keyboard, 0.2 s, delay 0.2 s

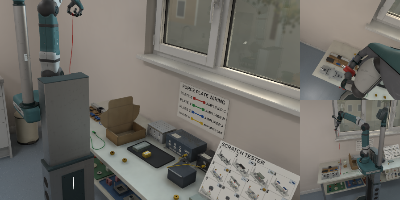R -493 208 1991, -51 85 13, 76 38 53, 3, tips 18 34 106, 19 58 107, 7 45 63. Base. Camera 1012, 2 36 93, 100 -6 0

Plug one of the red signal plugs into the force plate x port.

> x3
